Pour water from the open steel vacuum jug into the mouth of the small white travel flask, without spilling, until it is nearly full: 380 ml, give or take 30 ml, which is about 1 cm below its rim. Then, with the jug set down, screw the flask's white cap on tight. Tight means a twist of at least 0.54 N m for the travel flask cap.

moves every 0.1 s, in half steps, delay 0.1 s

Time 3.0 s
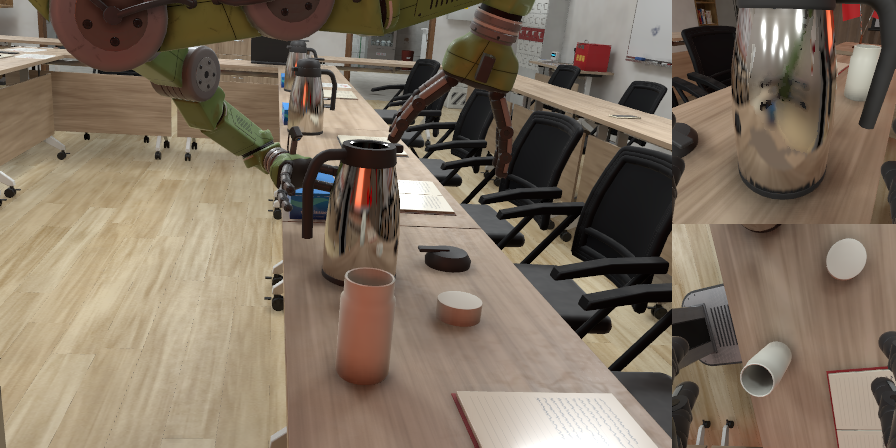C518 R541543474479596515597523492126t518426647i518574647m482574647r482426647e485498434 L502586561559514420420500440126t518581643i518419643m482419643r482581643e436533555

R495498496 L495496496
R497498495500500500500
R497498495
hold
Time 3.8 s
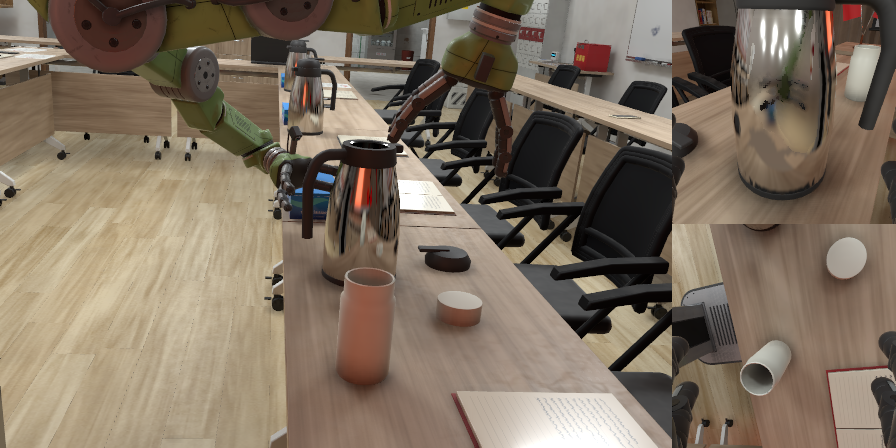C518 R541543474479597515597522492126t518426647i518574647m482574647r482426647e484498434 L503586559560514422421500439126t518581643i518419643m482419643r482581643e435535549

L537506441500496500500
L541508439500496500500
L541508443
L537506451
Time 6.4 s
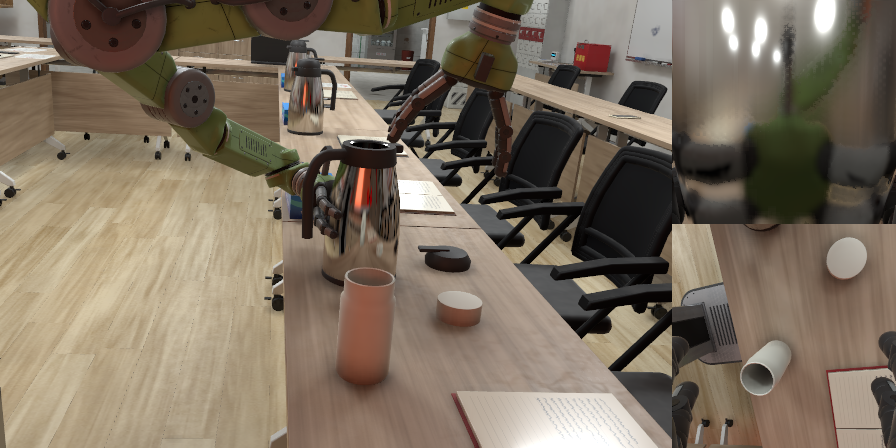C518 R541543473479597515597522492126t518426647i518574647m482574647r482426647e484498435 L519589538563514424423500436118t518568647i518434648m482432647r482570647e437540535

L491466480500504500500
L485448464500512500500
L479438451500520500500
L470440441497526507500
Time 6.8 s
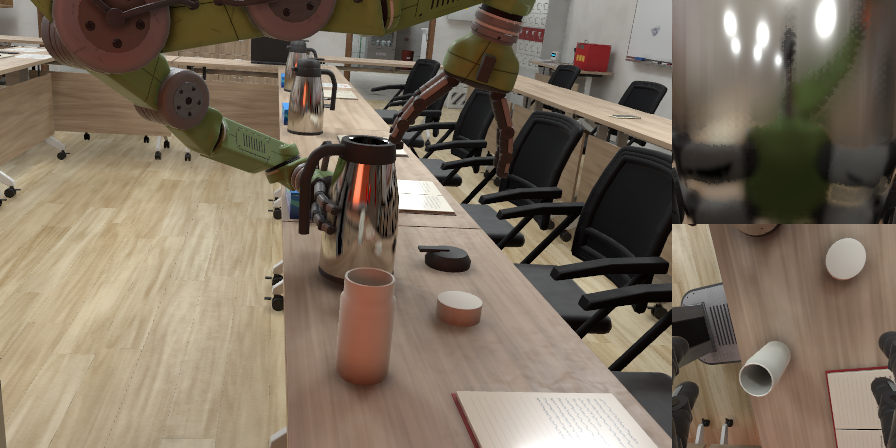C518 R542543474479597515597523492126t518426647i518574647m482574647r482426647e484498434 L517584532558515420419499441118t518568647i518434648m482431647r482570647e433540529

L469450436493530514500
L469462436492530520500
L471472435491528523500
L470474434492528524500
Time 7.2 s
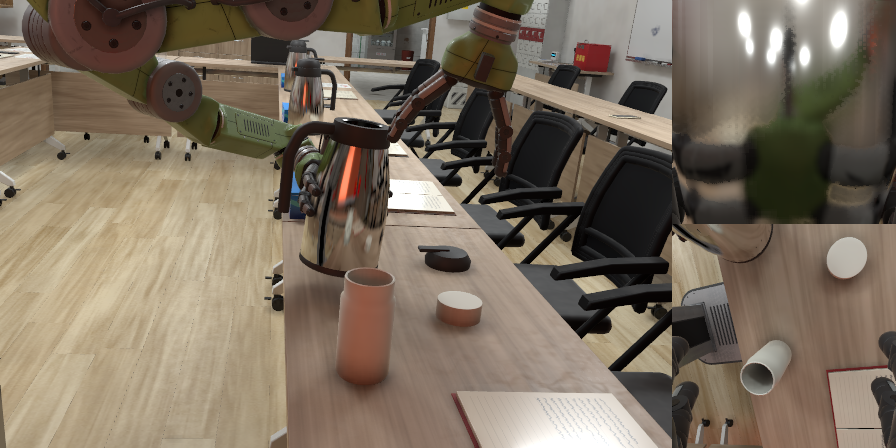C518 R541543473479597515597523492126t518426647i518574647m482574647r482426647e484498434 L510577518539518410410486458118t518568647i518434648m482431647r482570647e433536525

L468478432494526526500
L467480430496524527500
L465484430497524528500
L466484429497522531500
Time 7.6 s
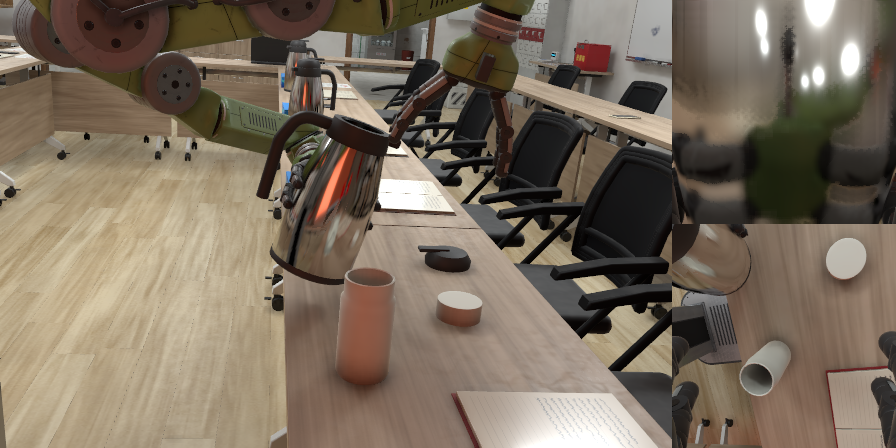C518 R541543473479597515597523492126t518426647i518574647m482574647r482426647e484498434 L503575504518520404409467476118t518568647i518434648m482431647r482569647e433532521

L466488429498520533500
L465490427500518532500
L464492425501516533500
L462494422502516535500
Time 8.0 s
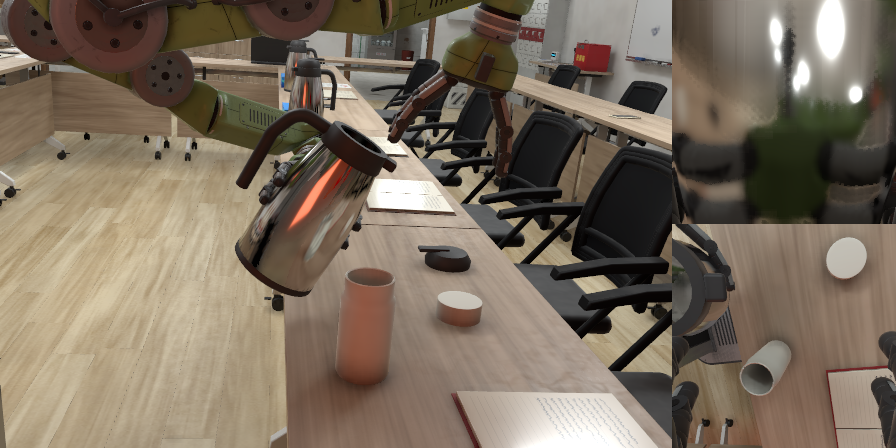C518 R541543473479597515597523492126t518426647i518574647m482574647r482426647e484498435 L495574488500522402416447488118t518568647i518434648m482431647r482569647e432529516

L461496420502514535500
L461500420505512535500
L461502425506510534500
Re503498501 L465502434504506531500e486510483
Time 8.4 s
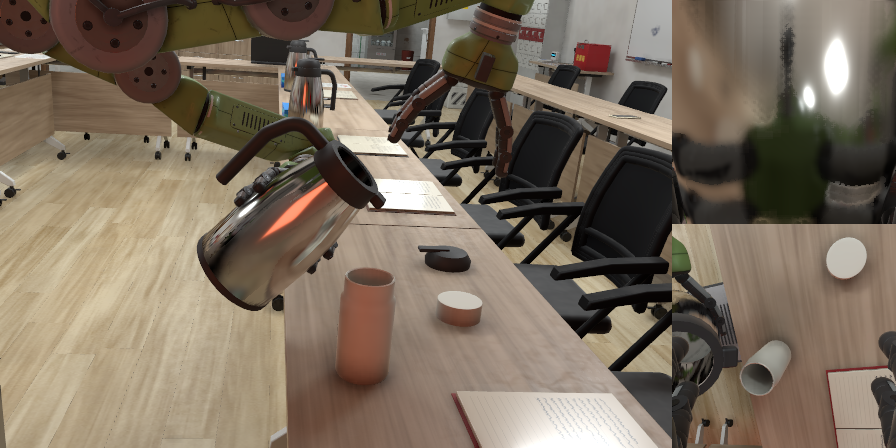C518 R541543473479597515597523492126t518426647i518574647m482574647r482426647e484498435 L486576472484523404431428494118t518567647i518433648m482431647r482569647e429527511

L472502444502502525500
L478502457502498518500
L484500470502496513500
hold
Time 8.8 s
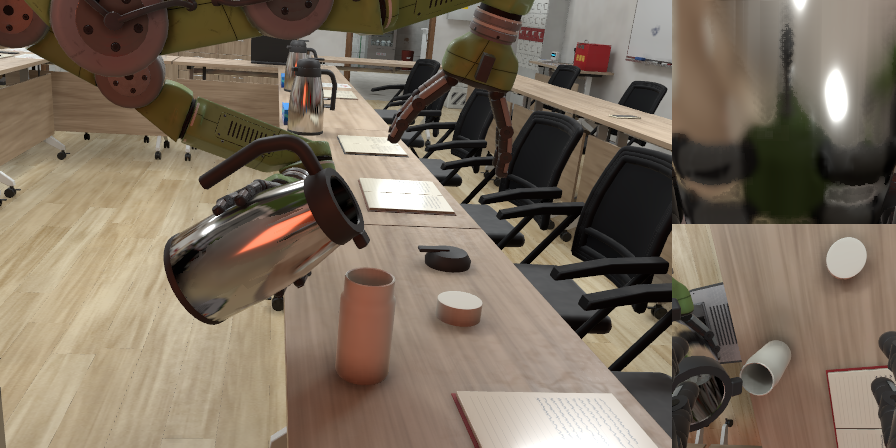C518 R541543473479597515597523492126t518426647i518574647m482574647r482426647e484497435 L480578461479523405443418493118t518567647i518433648m482430647r482569647e424529508

L497494495
Le503508501
L500494500501500504500t501475505m499553503
L500492500
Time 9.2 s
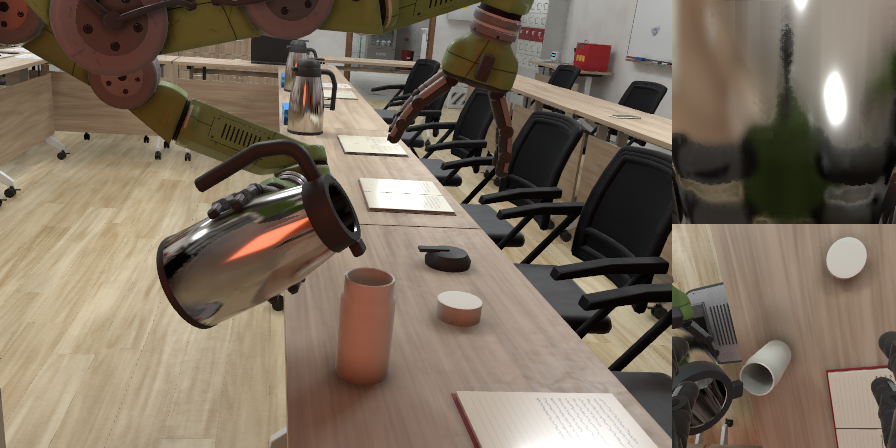C518 R541543473479597515597523492126t518426647i518574647m482574647r482426647e484497435 L480578460480522405445417493118t518567647i518433648m482430647r482569647e424530508

hold
hold
L497492499503498505500
L496492501508496509500
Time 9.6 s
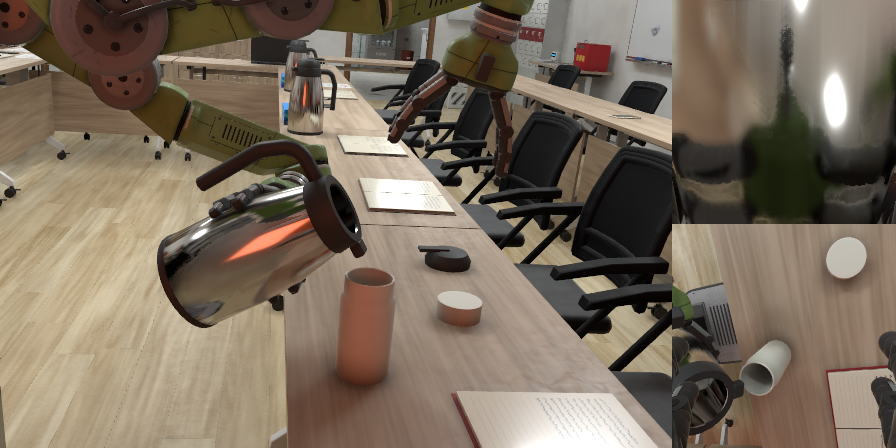C518 R541543473479597515597523492126t518426647i518574647m482574647r482426647e484497435 L480578460480523405446416492119t518568648i518433648m482430647r482569647e424530508

L496494501508496512500
L497496499506498515500
L502494499503500519500
L503492498505500521500
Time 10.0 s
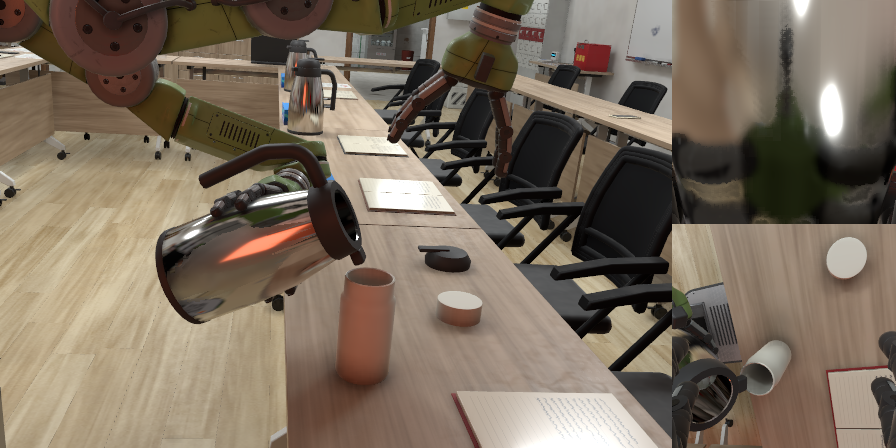C518 R541543473479597515597523492126t518426647i518574647m482574647r482426647e484497435 L480578460479525405455412487119t518568648i518433648m482430647r482568647e424529508

L503486498504500524500
L503482498506500527500t501475504i499551501m499554502
L504476499505500525500
L503474498506500523500
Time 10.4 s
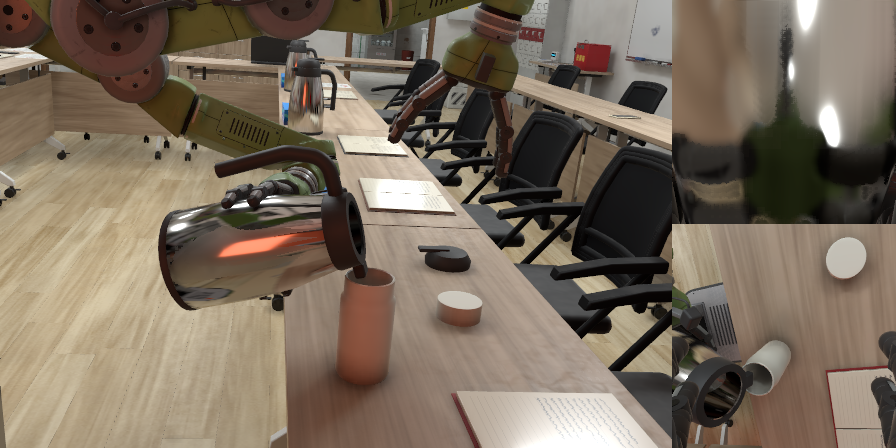C518 R541543473479597515597523492126t518426647i518574647m482574647r482426647e484497435 L481577460475524406469406484119t519567648i518433648m482430647r482568647e427527508

L503474498503500519500
L503476498503500515500
L502482499502500513500
L502484499501500509500
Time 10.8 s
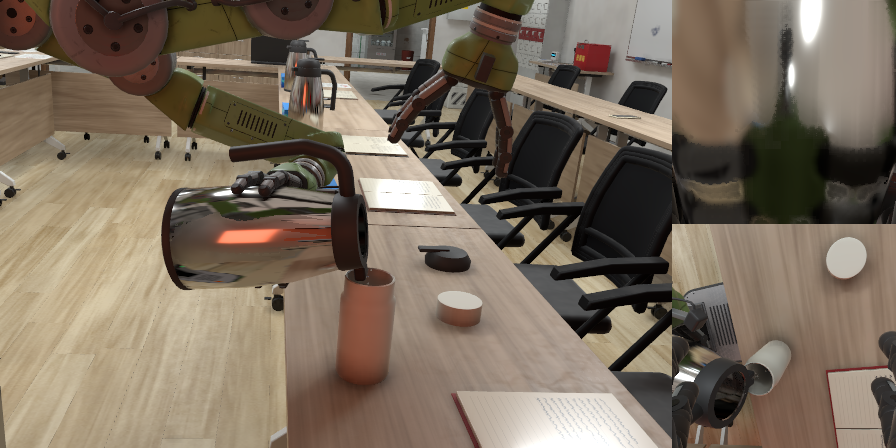C518 R541543473479597515597523492126t518426647i518574647m482574647r482426647e484497435 L482573459472523407482403482118t519567648i518433648m482430647r482568647e430524508

L500486500501500504500
hold
L497492499499500503500
hold
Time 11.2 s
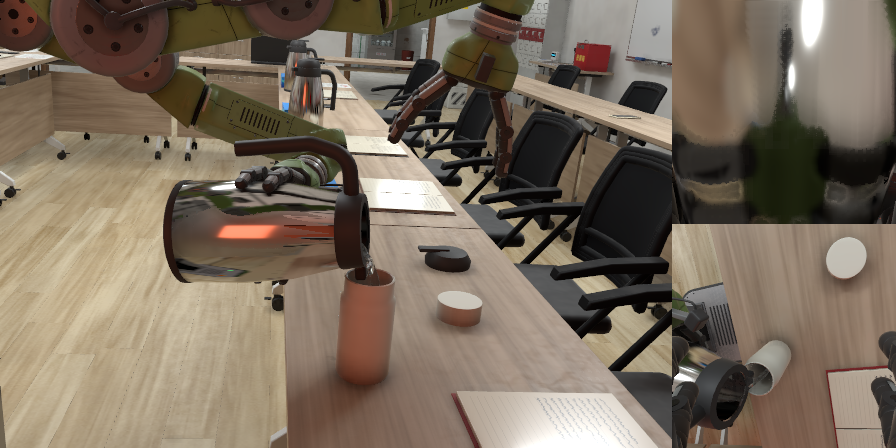C518 R541543473479597515597523492126t518426647i518574647m482574647r482426647e484497435 L482571459472522407484403482118t519567648i518433648m482430647r482568647e431524508

L499492498501500502500
L497492499
L497492499501500502500
L497492499
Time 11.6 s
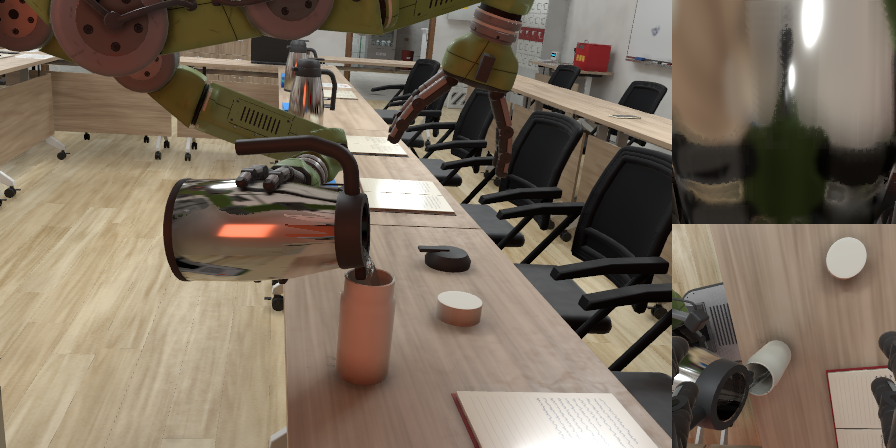C518 R541543473479597515597523492126t518426647i518574647m482574647r482426647e484497435 L482571459471522407485403481118t519567648i518433648m482430647r482568647e431523508

L499492498499500503500
Lt500476504i499552501m499555502r499450502
L500492500502500503500
hold
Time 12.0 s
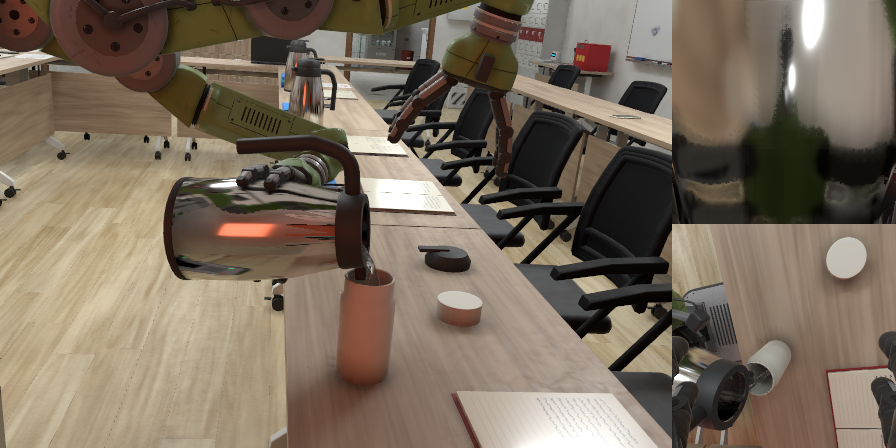C518 R541543473479597515597523492126t518426647i518574647m482574647r482426647e484497435 L483571459471522407486403481118t519567648i518433648m482430647r482568647e431523508

L497490499
hold
L497492499499500503500
L499492498
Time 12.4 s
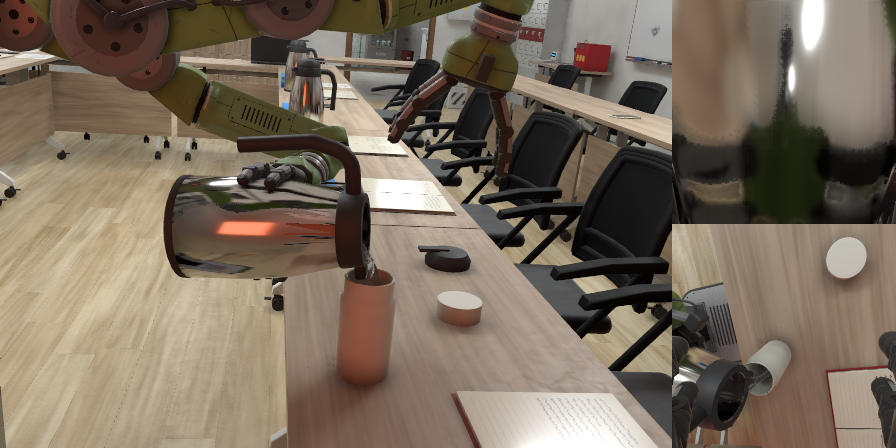C518 R541543473479597515597523492126t518426647i518574647m482574647r482426647e484497435 L482570459471522407487403481118t519567648i518433648m482430647r482568647e431523508

hold
L499492498501500502500
Lt500468503i500553498m500555499r500446499
L497492499
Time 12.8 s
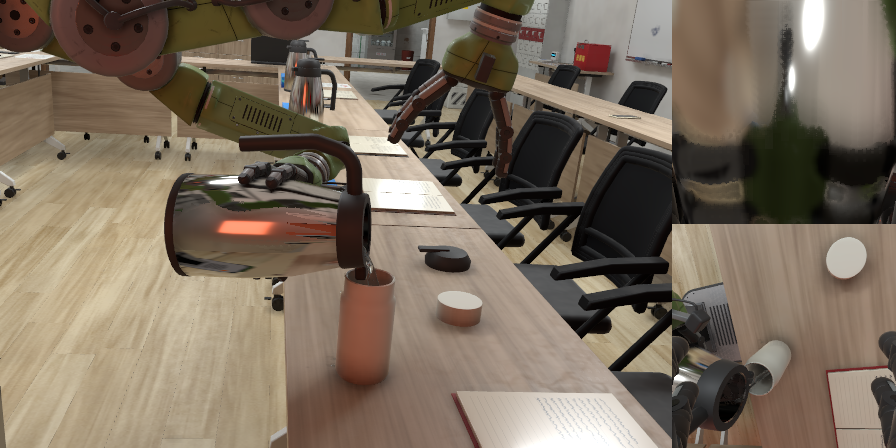C518 R541543473479597515597523492126t518426647i518574647m482574647r482426647e484497435 L483570459471522407488403481118t518566648i518432647m482430646r482568647e431523508

L497492499499500503500
Lt500470503i500556499m500558500r500447498
Lt500470502
L499492498501500502500
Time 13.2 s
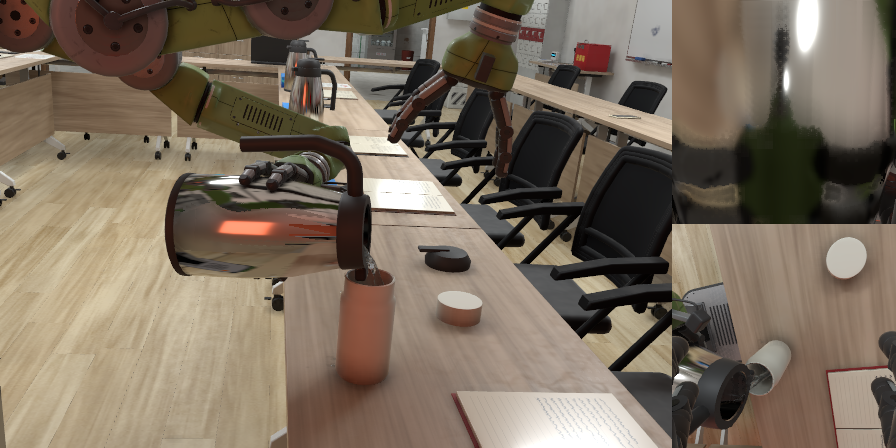C518 R541543473479597515597523492126t518426647i518574647m482574647r482426647e484497435 L483570459471521407489402481117t518563648i518430646m482428645r482565647e432522508

hold
L497492499501500502500
hold
hold
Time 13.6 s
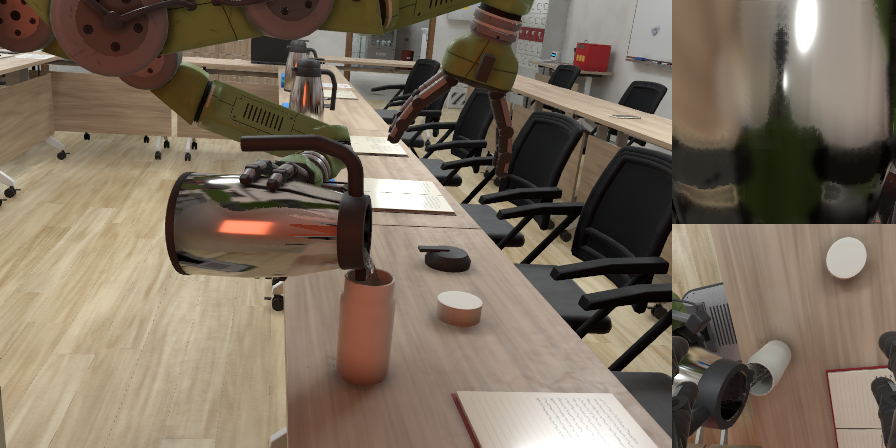C518 R541543473479597515597523492126t518426647i518574647m482574647r482426647e484497435 L483569459470522407489402481117t518562648i518430646m482427645r482565648e432522508

hold
hold
hold
hold
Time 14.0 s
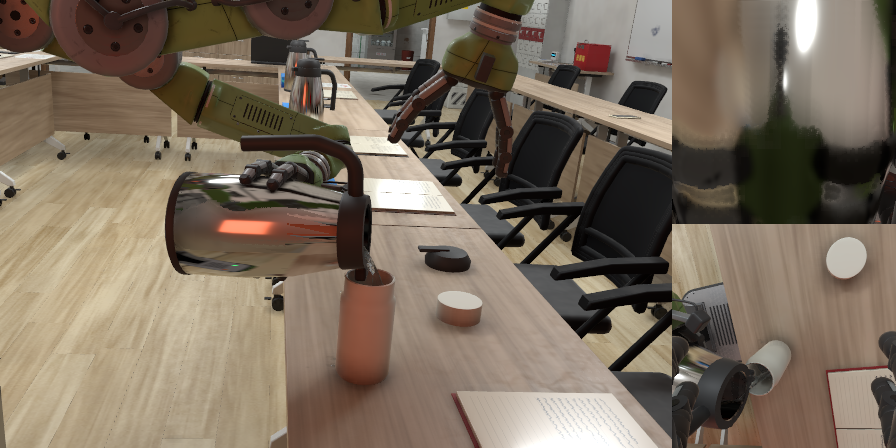C518 R541543473479597515597523492126t518426647i518574647m482574647r482426647e484497435 L483569459470522407489402481117t518562648i518430646m482427645r482565648e432522508

hold
hold
hold
hold
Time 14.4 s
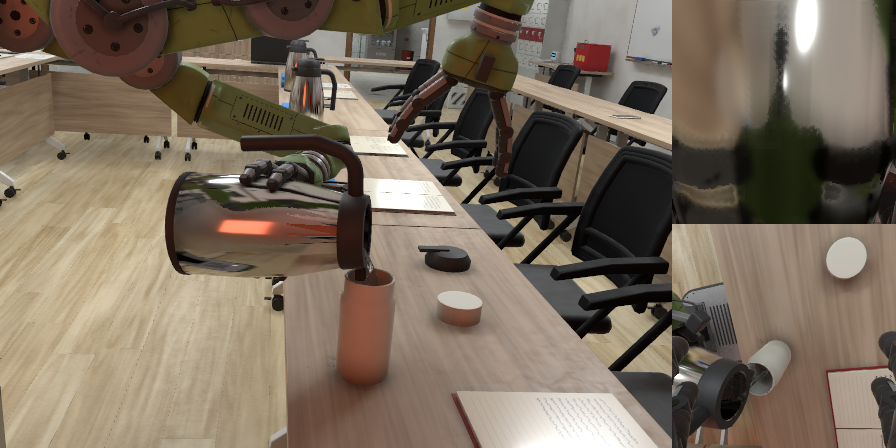C518 R541543473479597515597523492126t518426647i518574647m482574647r482426647e484497435 L483569459470522407489402481117t518562648i518430646m482427645r482565648e432522508

Le503504501
L500494500501500502500
hold
L499492498
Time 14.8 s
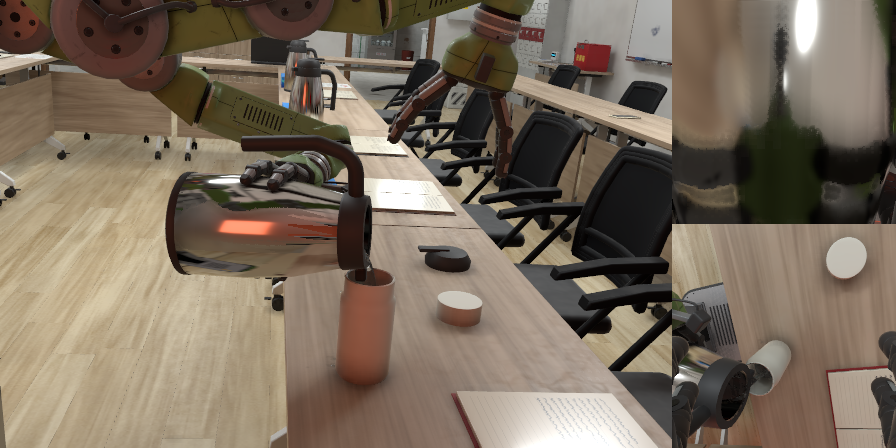C518 R541543473479597515597522492126t518426647i518574647m482574647r482426647e484498435 L483569459470522407490402480117t518562648i518430646m482427645r482565648e432523508

hold
L497492499
L497492499499500503500
hold
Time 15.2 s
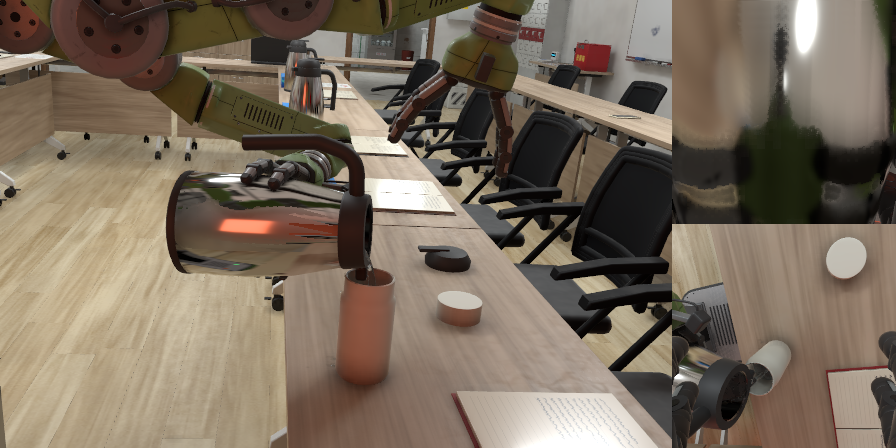C518 R541543473479597515597523492126t518426647i518574647m482574647r482426647e484498435 L483569459470521407490402481117t518562648i518430646m482427645r482565648e432523508

L497494499501500502500
hold
hold
L499494498
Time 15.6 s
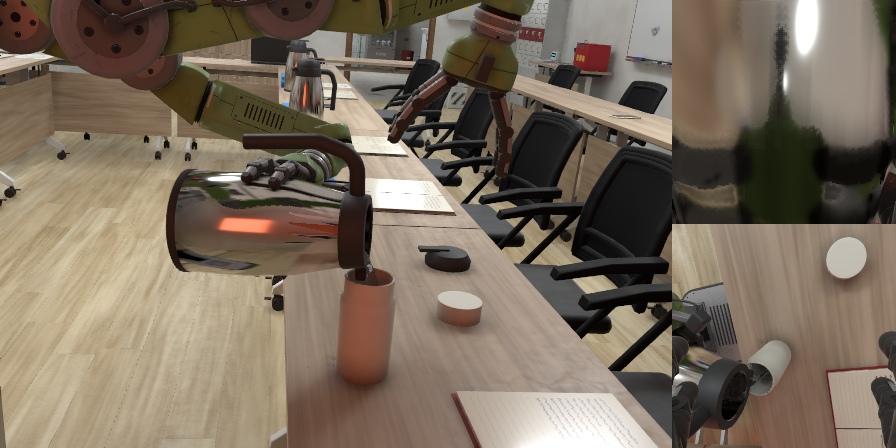C518 R541543473479597515597523492126t518426647i518574647m482574647r482426647e484498435 L483569459470522407491402480117t518562648i518430646m482427645r482565648e432522508

L500494500501500502500
hold
L497492499
L497492499499500503500
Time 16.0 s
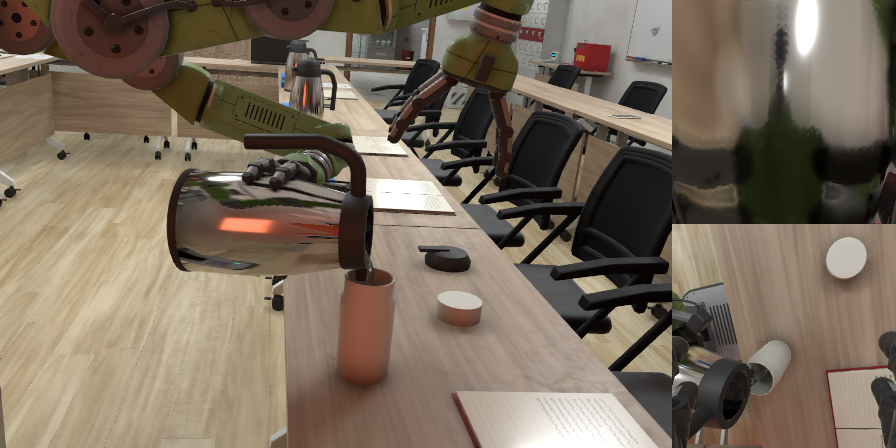C518 R541543473479597515597523492126t518426647i518574647m482574647r482426647e484498435 L483569459470522407491402480117t518562648i518430646m482427645r482565648e432522508

hold
hold
L499494498
L499492498501500502500
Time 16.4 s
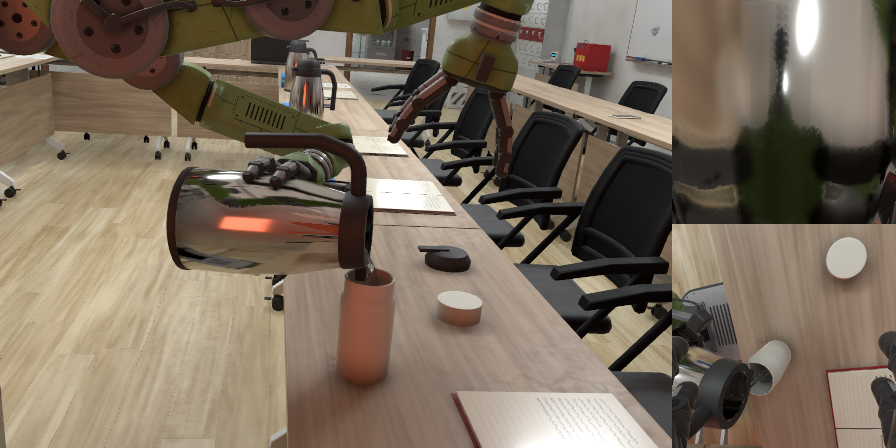C518 R541543473479597515597523492126t518426647i518574647m482574647r482426647e484498435 L483569459470521407492402480117t518562648i518430646m482428645r482565648e433522509

hold
hold
hold
hold
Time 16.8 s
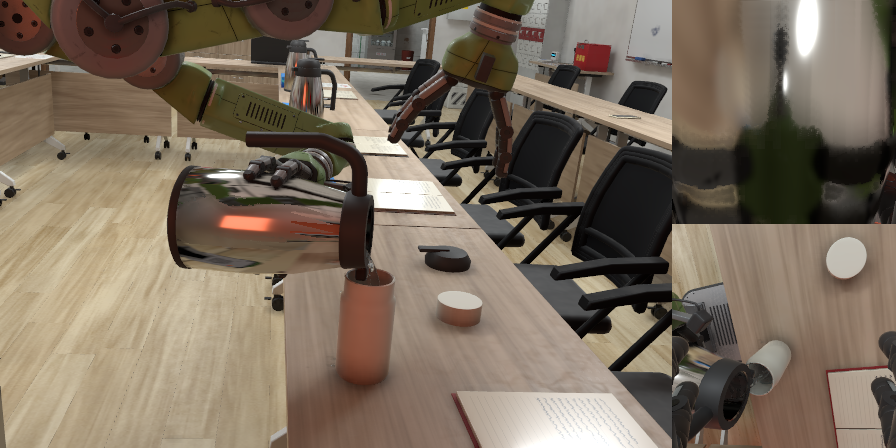C518 R541543473479597515597523492126t518426647i518574647m482574647r482426647e484498435 L483568459469521407493402480117t518562648i518430646m482428645r482565648e433522509

L497494499501500502500
hold
L500492500
hold
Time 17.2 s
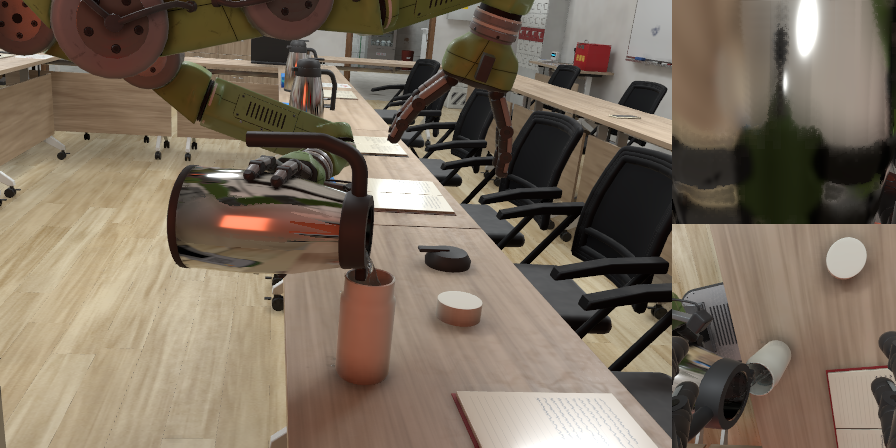C518 R541543473479597515597523492126t518426647i518574647m482574647r482426647e484498435 L483568459469521407493402480117t518562648i518430646m482428645r482565648e433522509

hold
L497496499499500503500
Le484542498
L497494499
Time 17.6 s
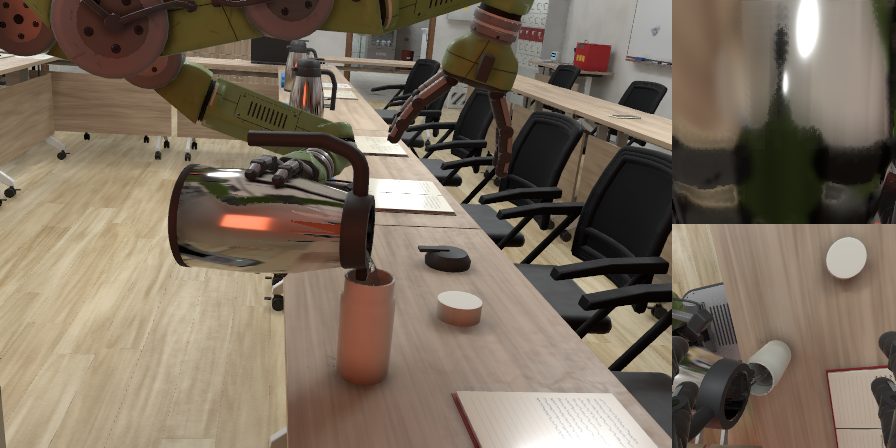C518 R541543473479597515597523492126t518426647i518574647m482574647r482426647e484498435 L484568459469521407494402480117t518562648i518430646m482428645r482565648e433522509

hold
hold
Le482542498
Le482542498
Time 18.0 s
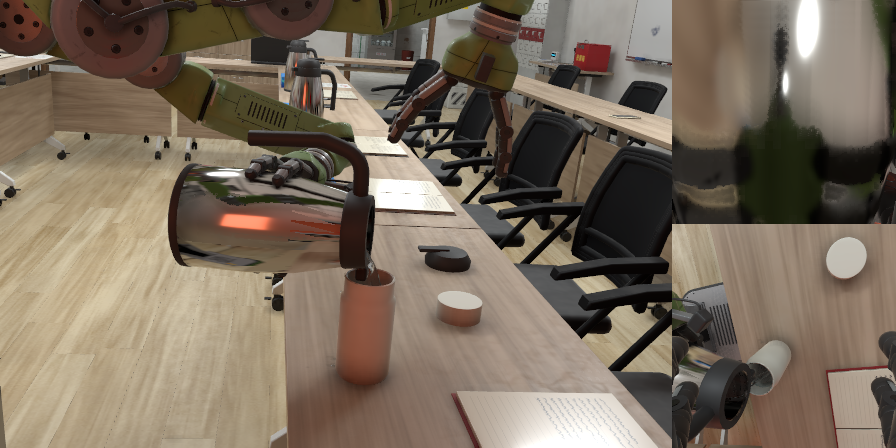C518 R541543473479597515597523492126t518426647i518574647m482574647r482426647e484498435 L484568459469521407494402480117t518562648i518430646m482428645r482565647e433522509

hold
hold
hold
hold
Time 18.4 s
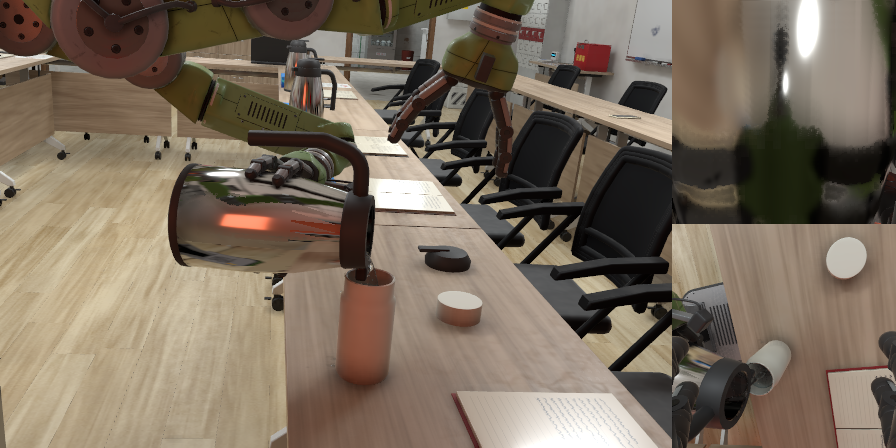C518 R541543473479597515597523492126t518426647i518574647m482574647r482426647e484498435 L484568459469521407494402480117t518562648i518430646m482428645r482565647e433522509

hold
Le500506500
L499492498501500502500
hold
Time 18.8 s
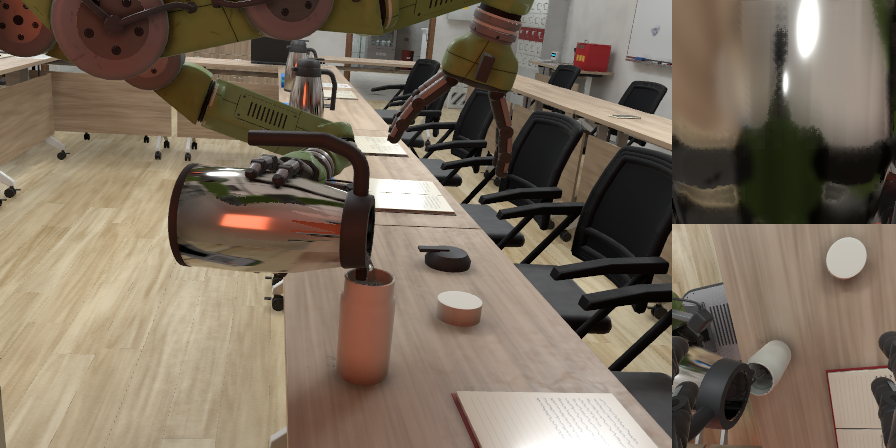C518 R541543473479597515597523492126t518426647i518574647m482574647r482426647e484498435 L484568459469521407494402480117t518562648i518430646m482428645r482565647e433522509

L499492498501500502500
hold
L494502499499500496500
L491510501498500487500
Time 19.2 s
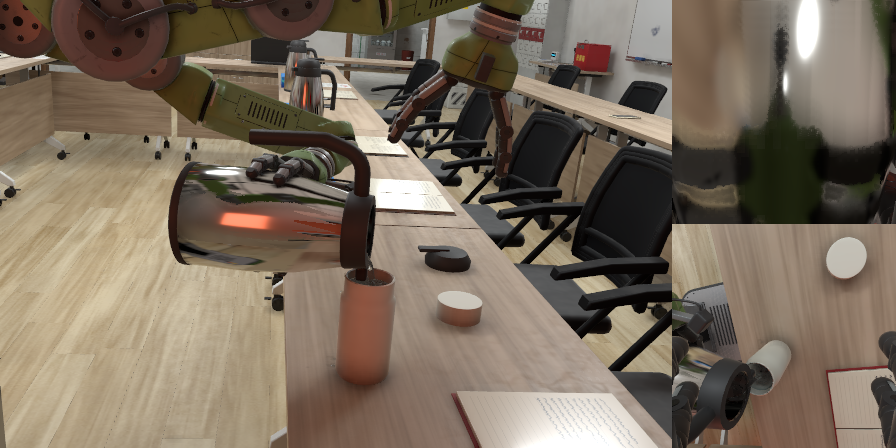C518 R541543473479597515597523492126t518426647i518574647m482574647r482426647e484498435 L484568459469521407494402480117t518563648i518430646m482428645r482565647e433523509

L487522502497500478500
L485528503495500472500
L484532501493500468500
L488528501494500466500
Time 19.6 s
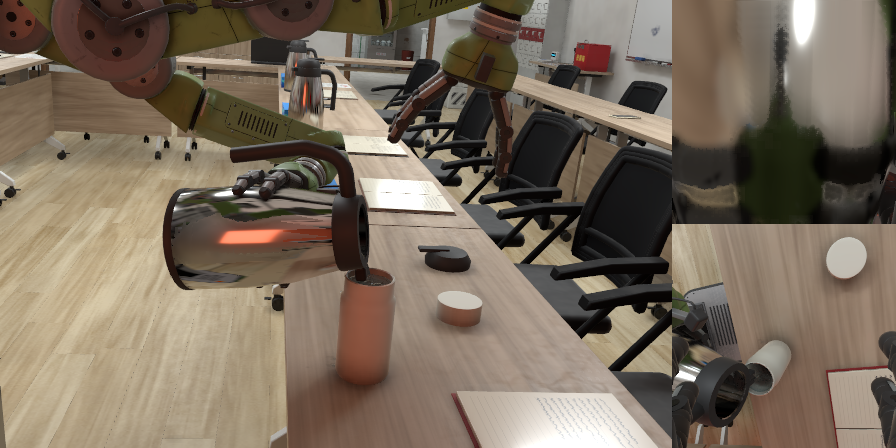C518 R541543473479597515597523492126t518426647i518574647m482574647r482426647e484498435 L481575460474523406474405484117t518563648i518430646m482428645r482565647e428527508

L488520501493500468500
L491508501495498472500
L493500500496498476500
L493494500498500482500
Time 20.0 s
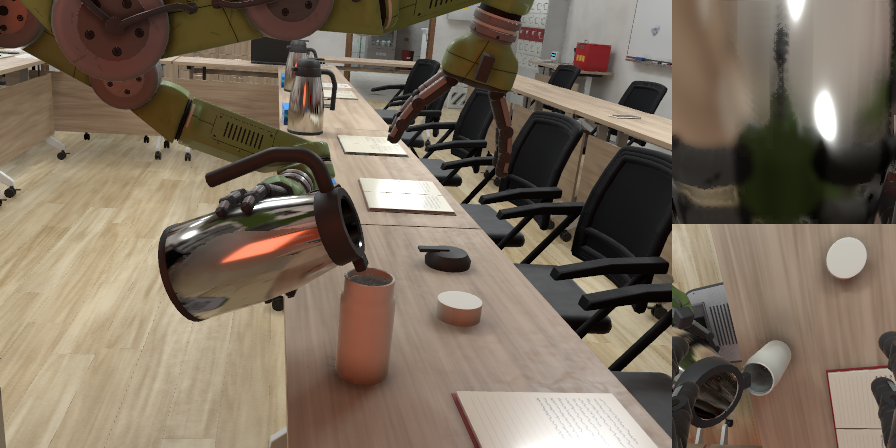C518 R541543473479597515597523492126t518426647i518574647m482574647r482426647e484498435 L480578460480525405453413488117t518563648i518430646m482428645r482565647e423530508

L496494501499500491500
hold
hold
hold
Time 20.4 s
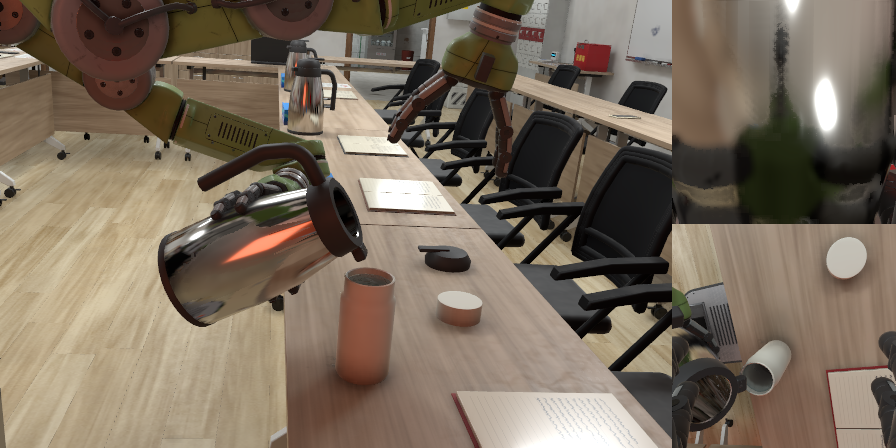C518 R541543473479597515597523492126t518426647i518574647m482574647r482426647e484498435 L480578460481525405448415488117t518563648i518430646m482428645r482565647e422530508

hold
hold
hold
hold
